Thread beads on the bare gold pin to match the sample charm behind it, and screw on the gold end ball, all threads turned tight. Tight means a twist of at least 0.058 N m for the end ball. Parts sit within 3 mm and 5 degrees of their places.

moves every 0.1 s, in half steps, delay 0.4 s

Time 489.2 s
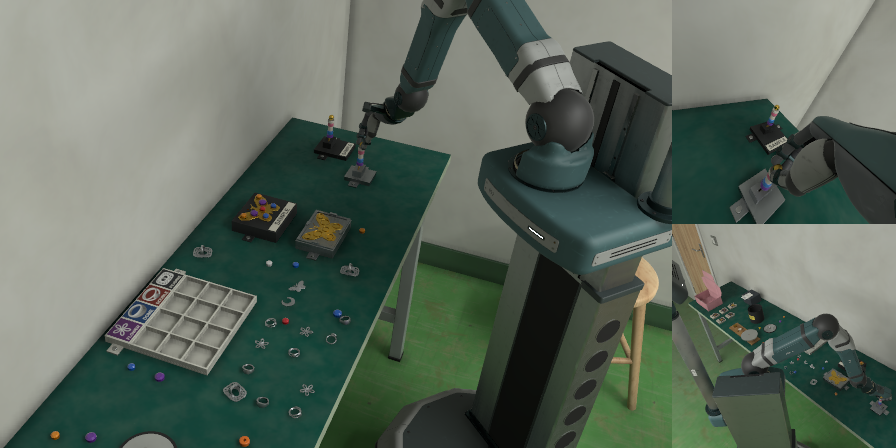C538 R534749658469595497489500599004t514536624i523555626m505555623e573619601

Rt500495500i500506500m500505500
R499500498500500500500t501491500i500512500m500510501
R500500500t501493500i500510499m501509501
Rt501497500i500505499m501505501
Ri500500499
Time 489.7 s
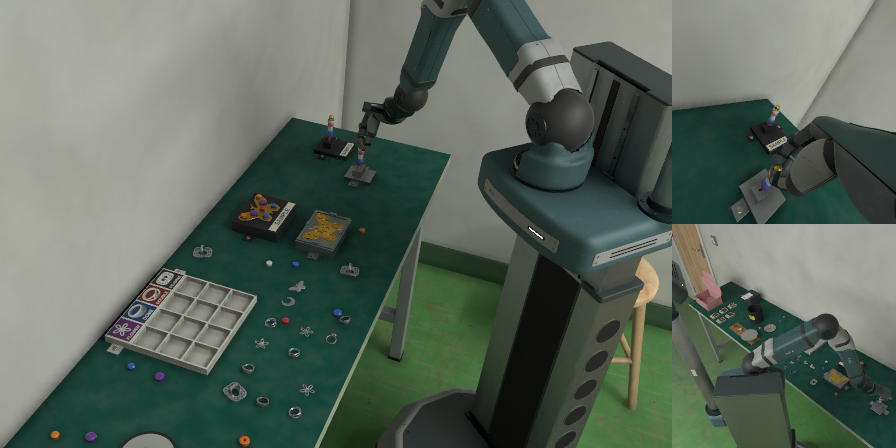C538 R534749658469595497489500599010t513533624i523559626m505558624e573619601

Ri500499500
hold
hold
R500500500500498497500
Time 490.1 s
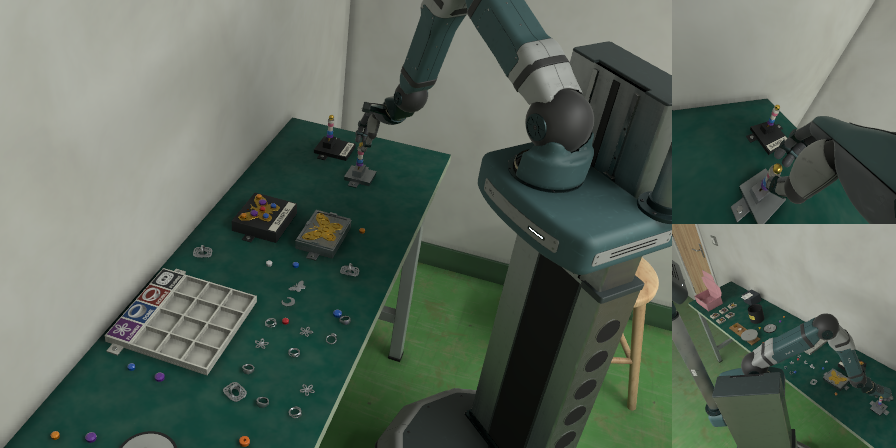C538 R534750658469595497489500599024t514527624i523567625m506566625e573619601

R497500500501486489500
R493500501506470475500
R490498500513446462500
R490498500521426450500
R492498496530416445500
R492500493535416451500
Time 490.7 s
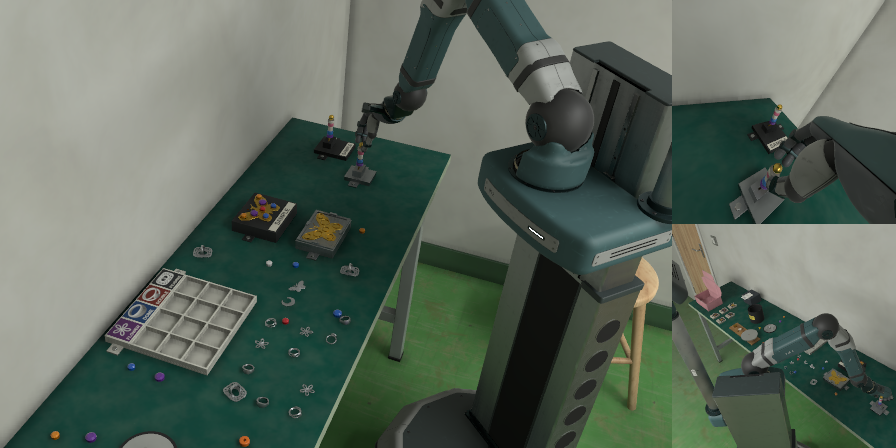C538 R534750658478597495479500598024t514527624i523567625m506566625e573619601

R494500492534434462500
R495500494527454476500
R497500497516476487500
R500502497
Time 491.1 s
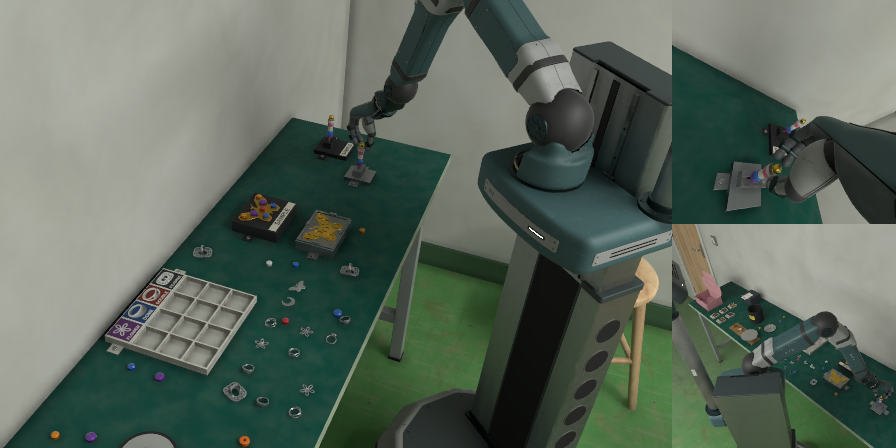C538 R533750658512599512431499572024t514527624i523567625m506566625e570619599

hold
hold
Rt501504500i500496500m500496500
R503498500
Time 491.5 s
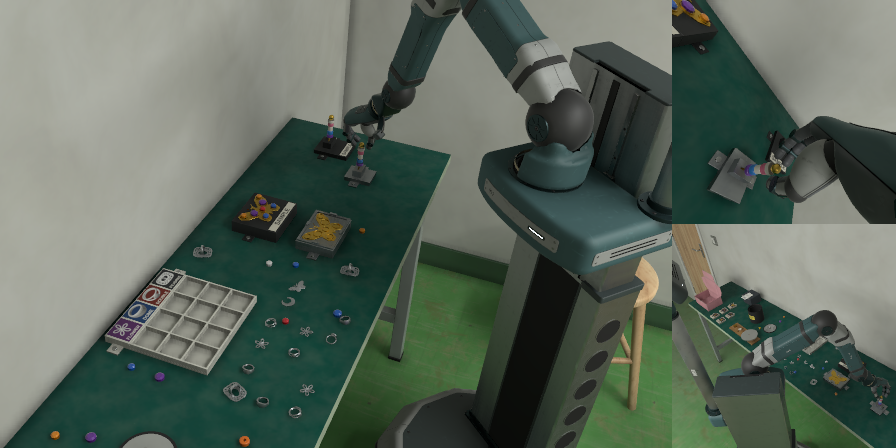C538 R533750658519594528417500555024t515527624i523567625m506566625e569619599

Ri500495500m500496500
Rt500503500i500495500m500496500
Rt500503500i500495500m500496500
Rt500503500i500495500m500496500
Rt500503500i500495500m500496500
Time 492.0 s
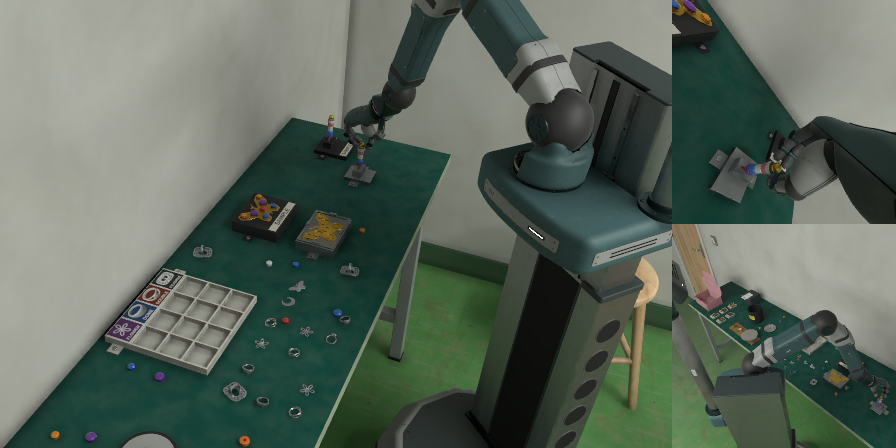C538 R533749658519594528417500556017t515531624i523563625m506562625e569619599

Rt500499500i500500499m500496500
Ri500501499m500496500
Rm500495500
Rt500501500m501500500
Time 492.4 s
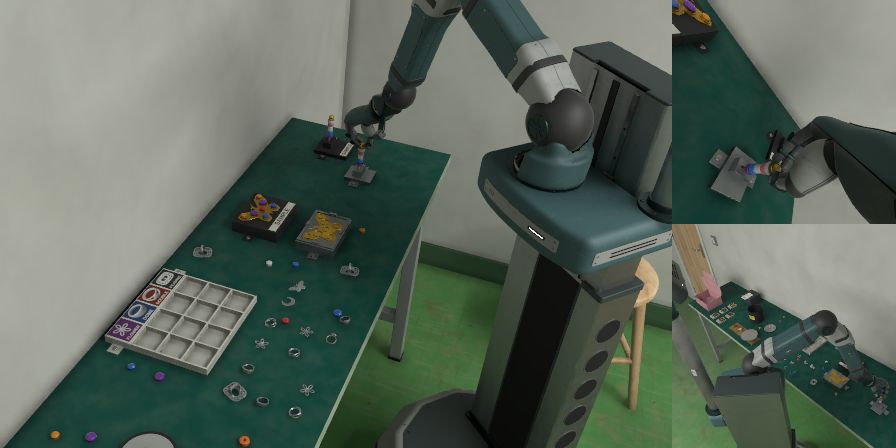C538 R533749658519594528417500556010t515533624i524558626m506558625e569619599

R500500500498502501500t500507498i499496499m500498498
R500500500495506504500t501510498i499495499m500497498
R501500502491514508500
R500500503486522511500t501510497i499495499m499496498
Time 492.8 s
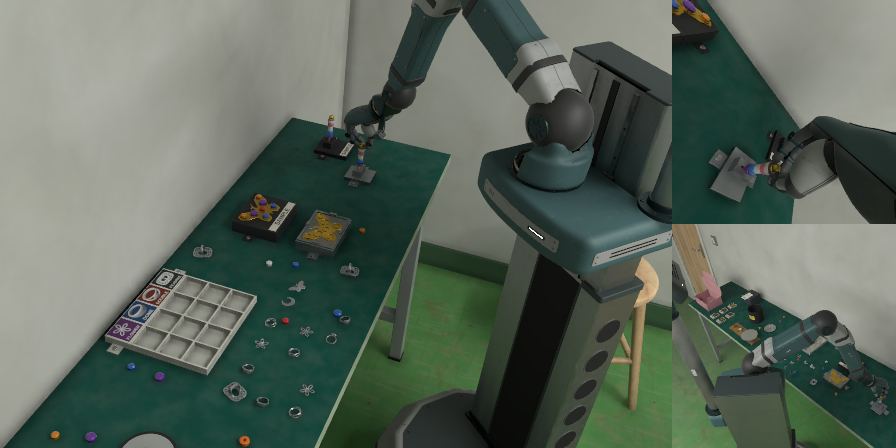C538 R533749658519594528417500556010t515532624i524559625m506554626e569619599

R501500504483528514500t501511496i499494498m499495497
R503500503483532517500t501512496i499493497
R503500503484534518500t502512496i499491497m500496498
R503500503484534518500t502512496
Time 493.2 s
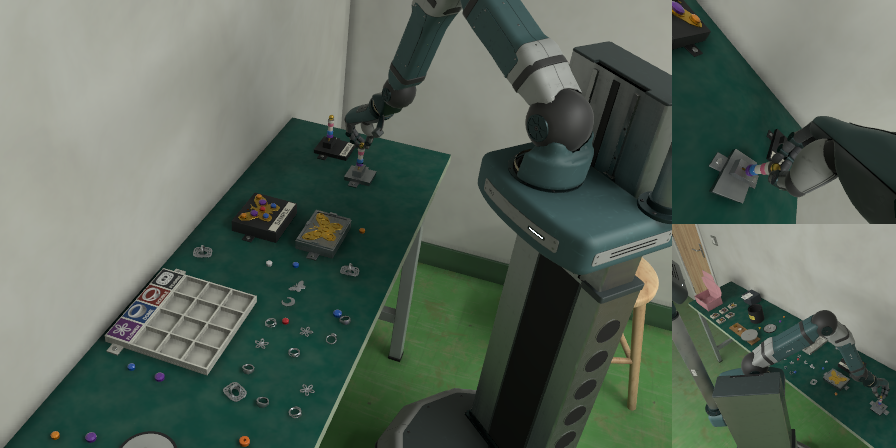C538 R533749658516596521422500563006t515535624i524558625m506554625e570619599

R503500503485534520500t502512496i498490497
R504500502485534520500t503513496
R504500502488534520500
R505500503488530517500t504514495i497490496m500496499
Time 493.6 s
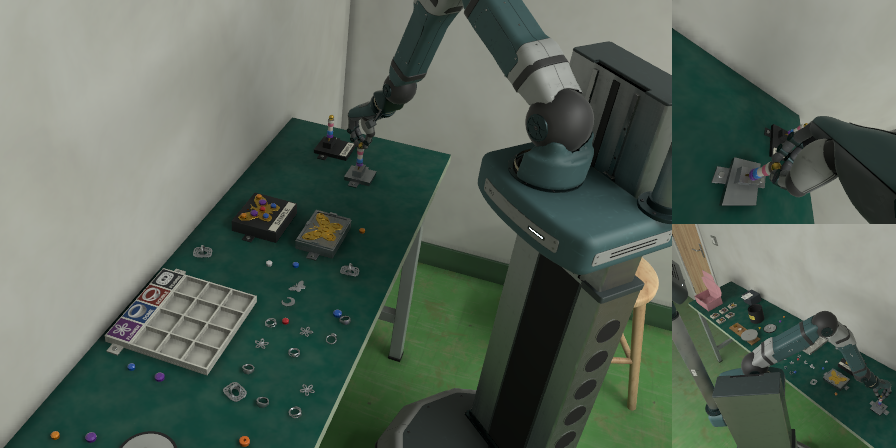C538 R533750658507600506439500579003t514537623i525558625m506551623e571619600

R504500505491526515500t505513495i497488495
R504498505493518511500t506513495
R503498503495512507500t507514495i497487495
R503498503497506503500t507516494i496486494
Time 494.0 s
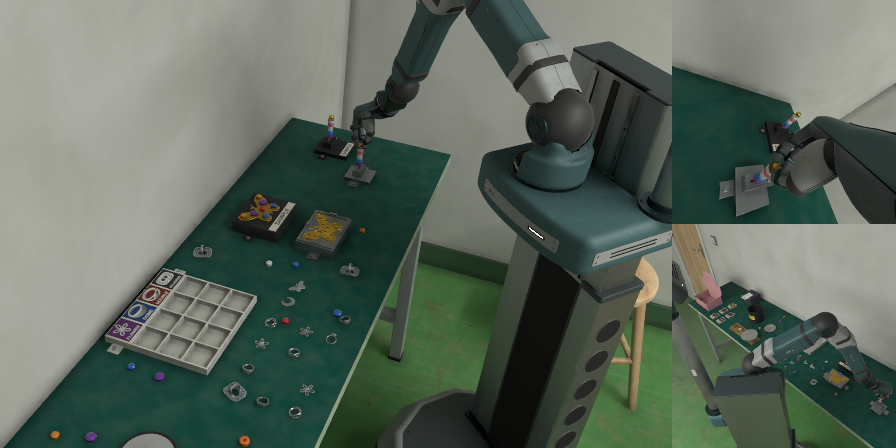C538 R534750658494600496459501591001t513538623i525558625m506551623e572619601

Rt508515494
hold
R500500500i497486495
Rt507511496i498490496
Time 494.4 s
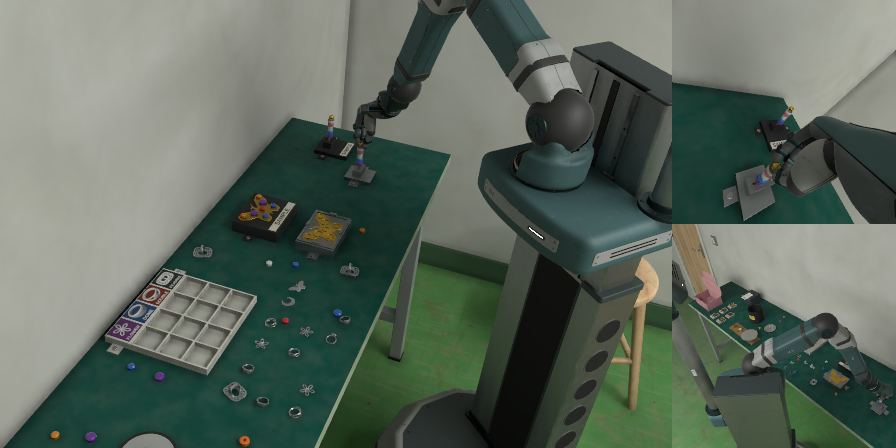C538 R534750659488599493468503595000t512539622i525558625m506549623e572619601

Rt502504499i499496499m500499500
Rt500499500i499501500m500501500
Rt500496500i499503500m500504500
Rt500495500i500505499m500506500
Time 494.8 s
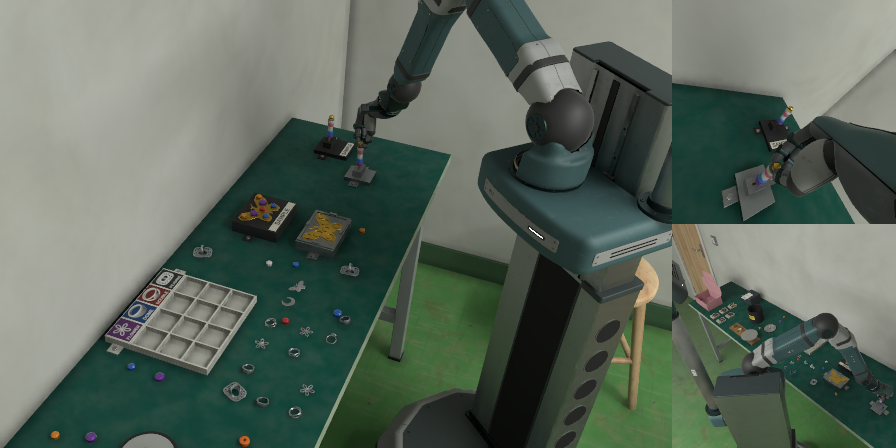C538 R534750659488599493468503595000t512540622i525558626m506549623e572619601

Rt502488501i500509499m500514501
Rt503490502i500507500m500515502
Rt503494501i500503500
Rt502498501
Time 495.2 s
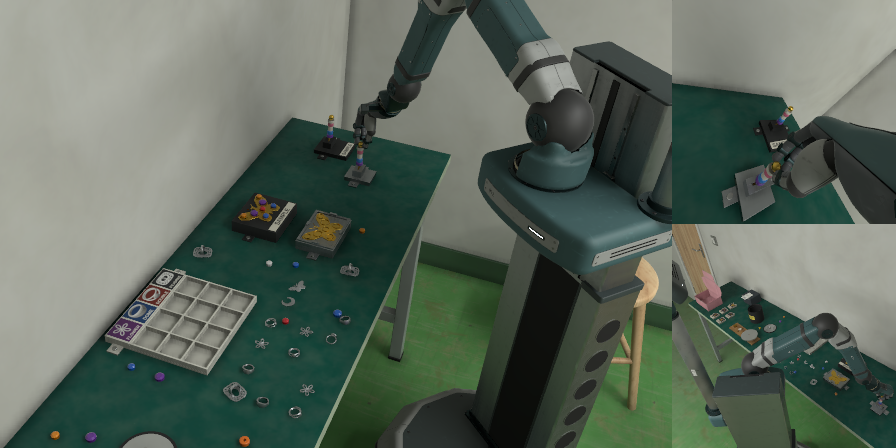C538 R534750659488599493468503595006t511536622i524562626m506553623e573619601

hold
hold
hold
hold
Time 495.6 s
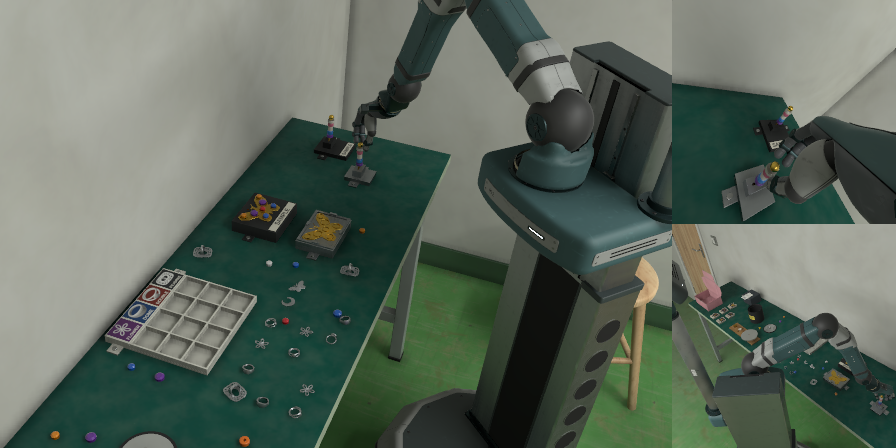C538 R534750659488599493468503595026t514527624i524567625m506567625e573619601

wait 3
R497498497505490496500t501501500i500499500m500499501
R495498494511476488500
R494500492517458476500
R493500495522444467500
R493500495527436463500
R495500494531436465500
R495500494527450473500
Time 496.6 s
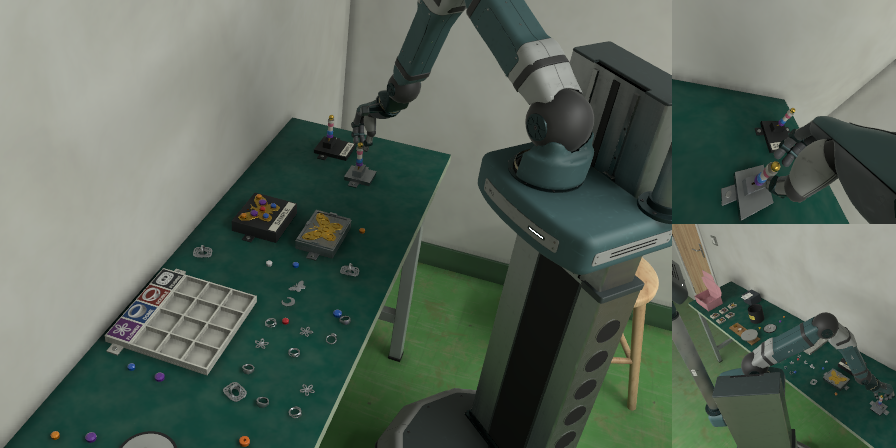C538 R533750658494600497458500591024t515527624i524567625m506567626e572619600

R496500495522466482500
R497502497511482491500
hold
R500500500
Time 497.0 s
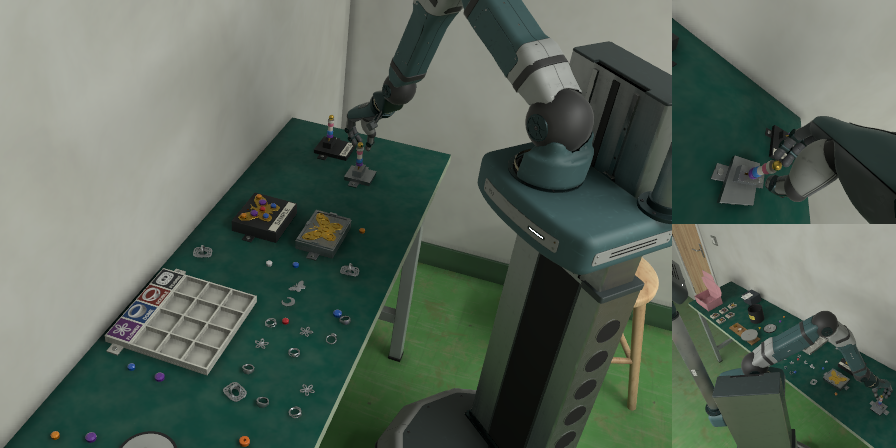C538 R533750658516597519424500565024t515527624i524567625m506566626e570619599

R502498499500500500500
hold
R500500500t500505500i500496500m500494500
R498500501
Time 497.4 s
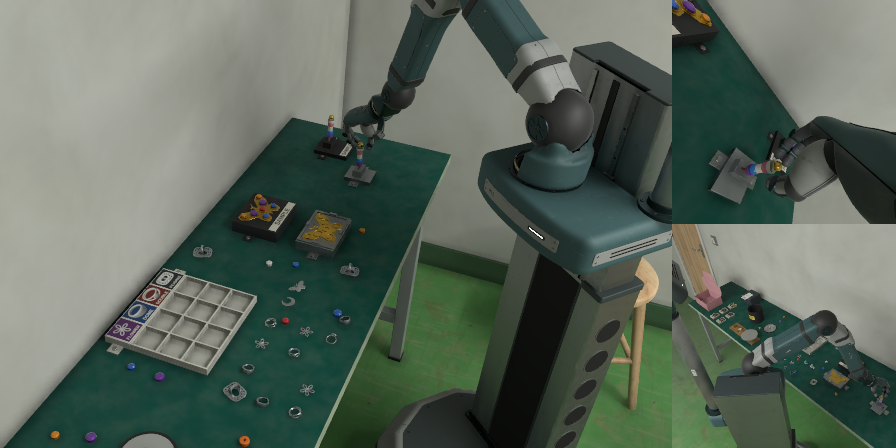C538 R533750658519594528417500556024t515527624i524567625m506566626e569619599

R497500500i500496500m500494499
R497500500t500504500i500496500m500494499
Rt500504500i500496500m500495500
Rt500504500i500495500m500496500
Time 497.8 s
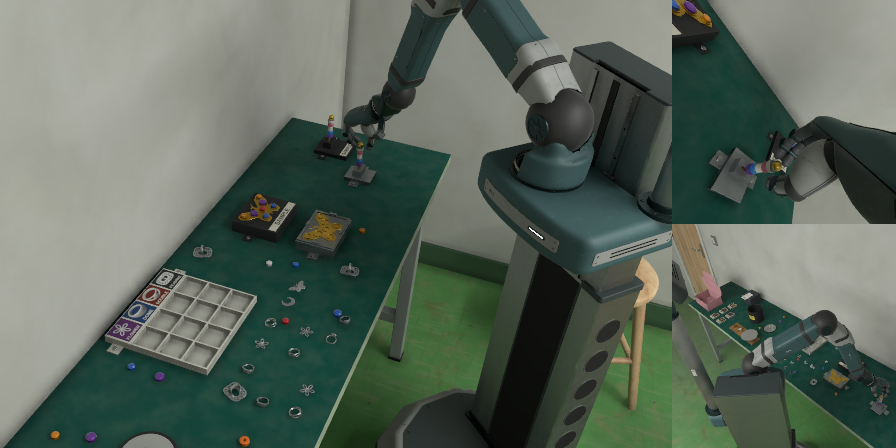C538 R533750658519594528417500555019t515530624i524565625m506564626e569619599

Rt500505500i500495500m500495500
Rt500499500i500495500m500501500
Rt500508497i499498499m500497498
R500500500t501516494i498495497m500494496
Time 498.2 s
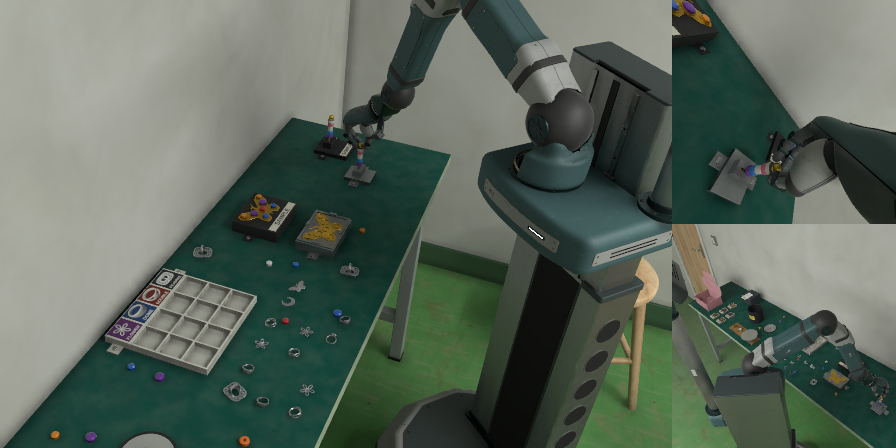C538 R533750658519594528417500555009t516534625i524560625m506557625e569619599

Rm500493497
hold
hold
R501498502495506504500
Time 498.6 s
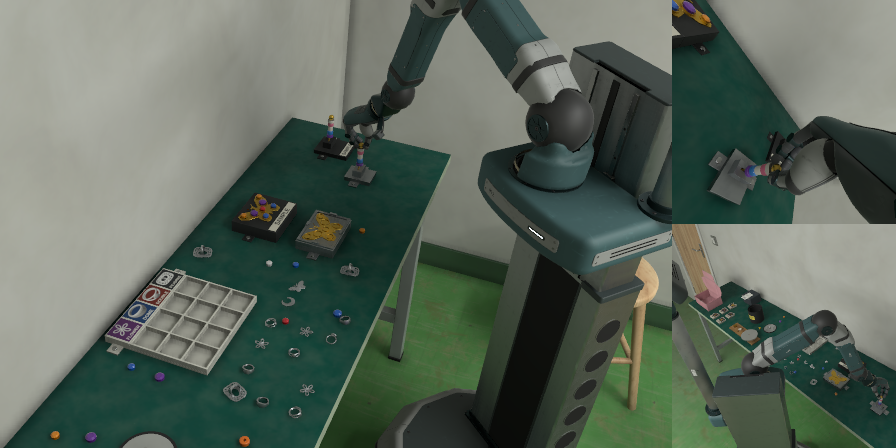C538 R533750658519594528417500555006t515535624i524557626m506556625e569619599

R503498503491514508500
R503498503486522511500
R504498505483528514500
R504498505483532517500
R505498503482534519500
